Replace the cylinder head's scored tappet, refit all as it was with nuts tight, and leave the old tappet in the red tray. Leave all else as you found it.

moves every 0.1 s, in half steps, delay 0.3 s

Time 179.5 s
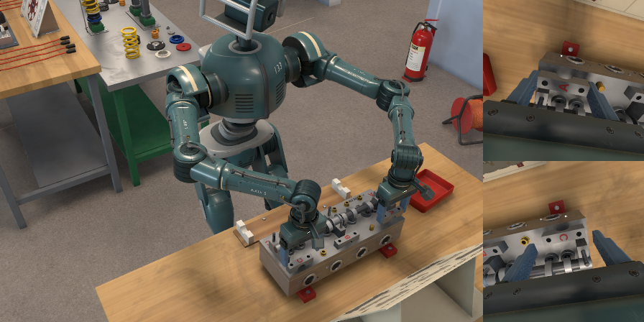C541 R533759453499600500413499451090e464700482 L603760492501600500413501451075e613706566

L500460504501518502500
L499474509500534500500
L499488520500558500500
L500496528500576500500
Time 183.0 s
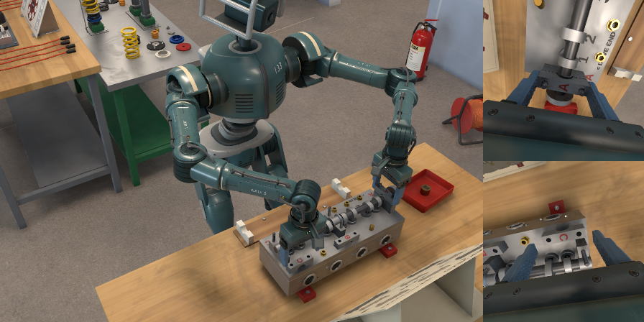C541 R533759453499600500413499451090e464700482 L602759507500600500451500587075e622706580

L500502500500500500515
hold
hold
hold
hold
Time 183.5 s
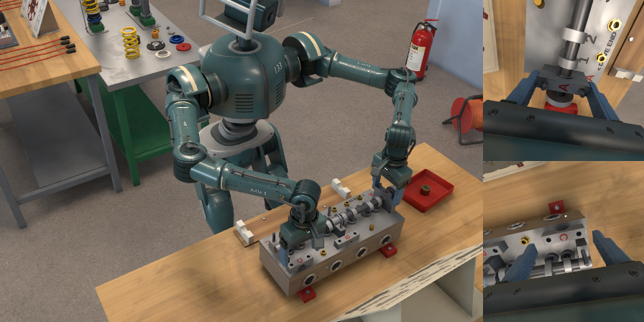C541 R533759453499600500413499451090e464700482 L602759507501600500451500587085e622706580

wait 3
L500484500
L500466500
L500454500
L497454499
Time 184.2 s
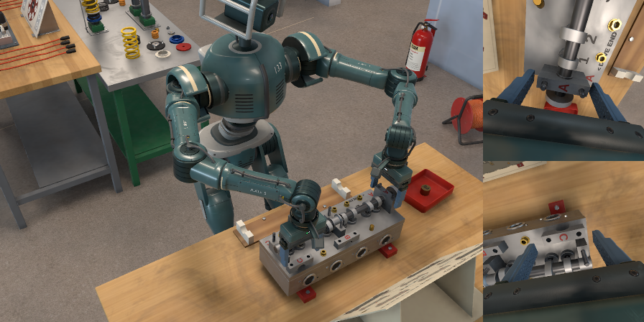C541 R533759453499600500413499451090e464700482 L602758507501600500451500587090e622706580

L494466496500494500500
L490478489500486500500
L482490479500474500500
L471496468500460500500
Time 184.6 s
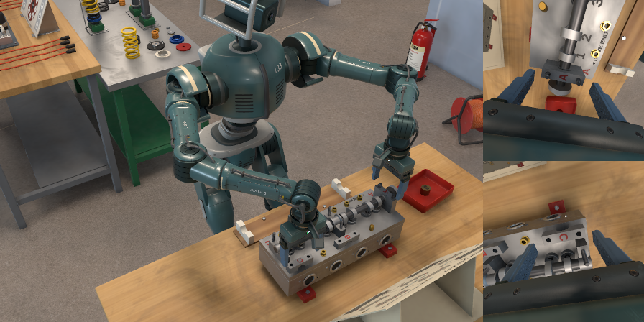C541 R533759453499600500413499451090e464700482 L601749507501600500450501586090e622702579

L454500451500440500500e467494446
L440500437500420500500e455494431
L430502428500408500500e442496425
L427502425500406500500e432498425
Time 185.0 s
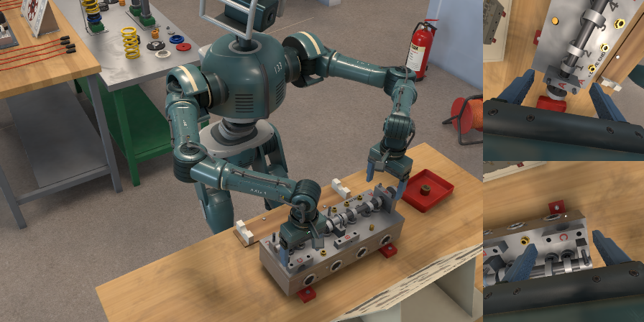C541 R533759453499600500413499451090e464700482 L595748500501600500426500567090e618701571

L430500426500406500500e425492430
L430500428500406500500
L440504437500420500500
L451510448498434501500
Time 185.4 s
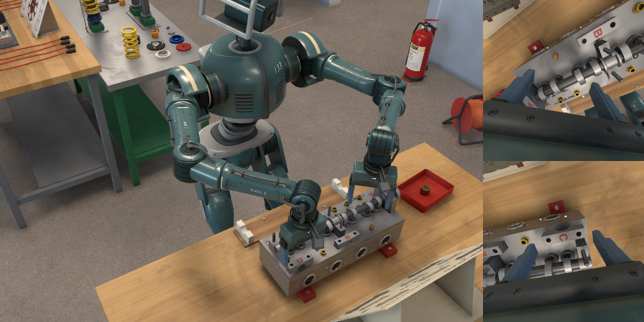C541 R533759453499600500413499451090e464700482 L579748484500600501400500504090e603700555

L468528465497454499500
L482544479500474500500
L492548490500488500500
L499538496
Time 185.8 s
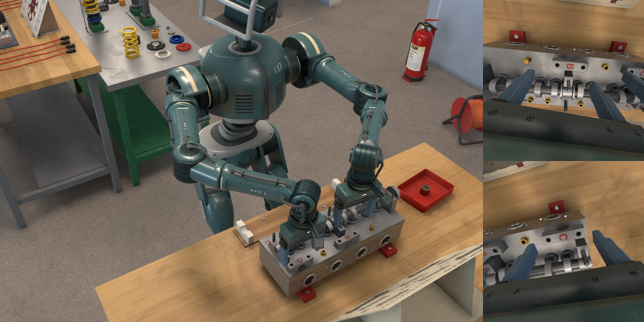C541 R533759453499600500413499451090e464700482 L569751473501600500410501456090e588701545

L500522500
hold
hold
hold
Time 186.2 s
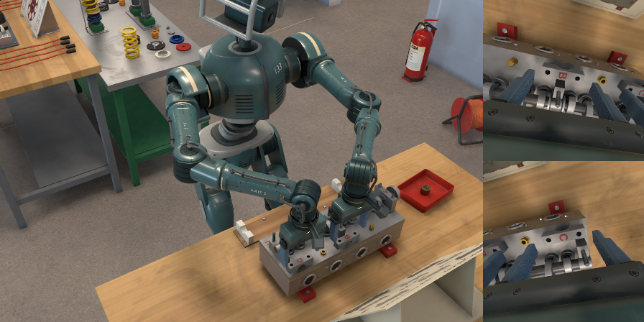C541 R533759453499600500413499451090e464700482 L567759472501600501413501451090e586705544

R500510500 L500510500
R500520500 L502520499
R499530498500502500500 L502530499
R499534498 L500532500
R500530500 L501528502
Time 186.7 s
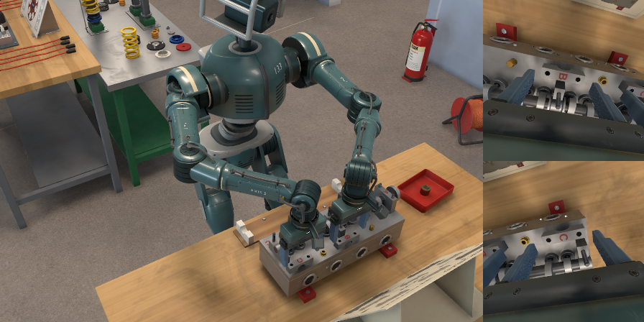C541 R533760453499600500413499451090e464701482 L567760472501600500413501451090e586706545

R500520500 L500520500
R500510500 L502510499
L500504500
hold
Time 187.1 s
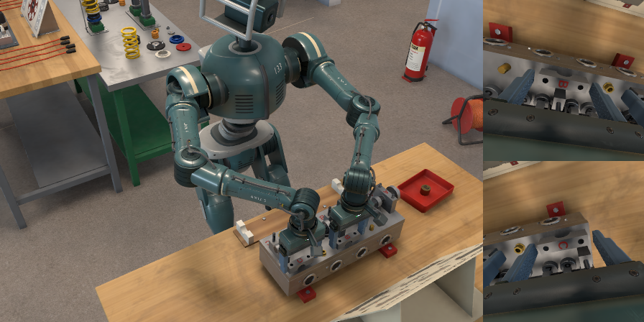C541 R533766453499600500413500451090e464704482 L568767472501600501413501451090e586709545

R500500500500500500460 L500500500500500500460
R500500500500500500460 L500500500500500500460
R500500500500500500460 L500500500500500500460
R500500500500500500460 L500500500500500500460
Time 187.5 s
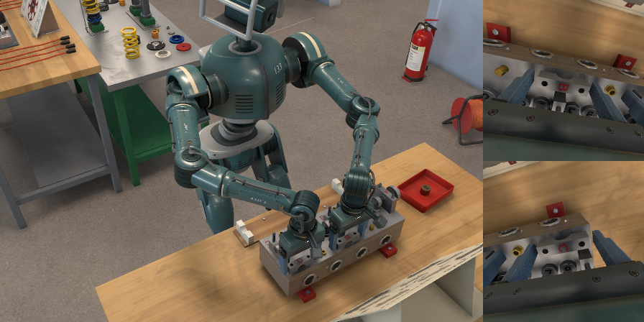C541 R533767453499600500413499451090e464704482 L568767472501600500413501451090e586710545

R500500500500500500490 L500500500500500500490
R500500500500500500490 L500500500500500500490
R500500500500500500490 L500500500500500500490
hold
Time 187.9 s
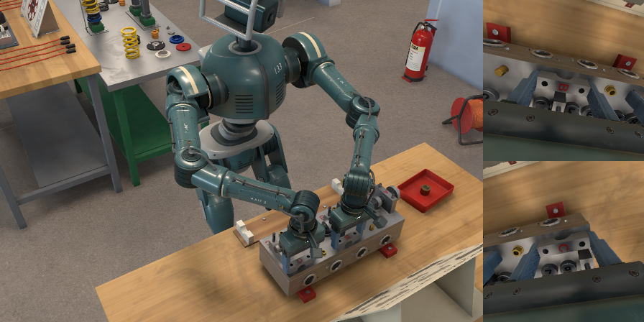C541 R533767453499600500413499451075e464704482 L568767472501600500413501451075e586710545

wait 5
R500484500 L500484500
R500466500e498478501 L500464500e505474502
R500440500e496464501 L500440500
R501424502 L498424501
R501426502500496500500 L498426501500498500500
R498440501500492500500 L498440501500494500500
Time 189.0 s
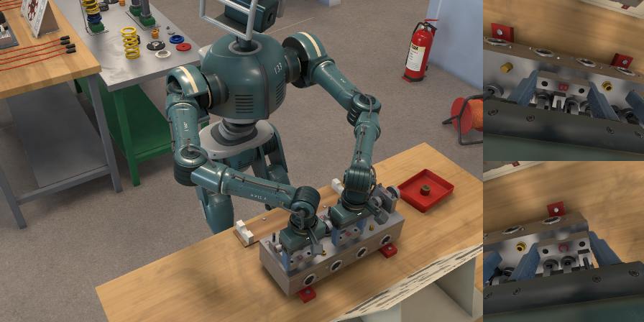C541 R533760452499600500413499452075e464700482 L568760472501600500413501451075e587705545

R496458501500480500500 L497458503500480500500
R492476507500464500500 L495474508500464500500
R483486513500442500500 L491488516500440500500
R476494515500424500500e473492497 L489496523500422500500
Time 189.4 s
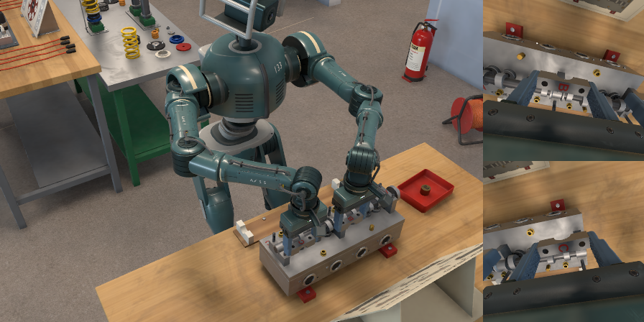C541 R533747453500600500416499445075e464695482 L567747472501600500416501445075e587699545

R472500517502412499500 L486500526500412500500e523502511
R472500517500406500500 L484500527500406500500
R471500519500404500500 L484498527500402500500
R472502521501404502500 L484500527501402502500
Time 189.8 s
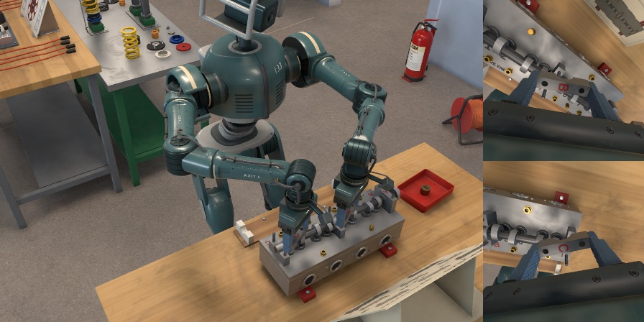C541 R528745456500600500456500410075e458693482 L565746477501600500456500410075e591699547

R473500519500406500500 L486502526503406501500
R476502515500416500500e468502501 L488504524502416499500e516504509
R483510511500446500500e481502501 L493510515500446500500e511502507
R493518505500478500500e496504500 L496518506500480500500
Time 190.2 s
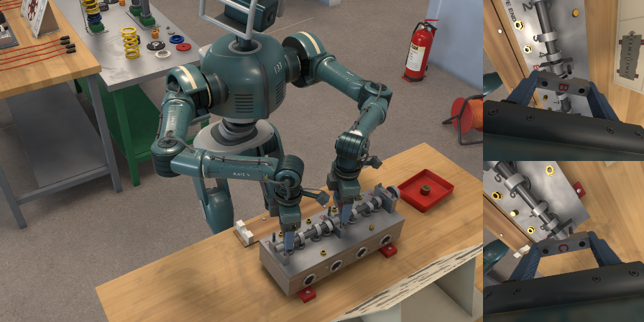C541 R522745460500600500526500403075e450695481 L562746483500600500526500403075e595701549

R500516500 L501516502
hold
L500500500
hold
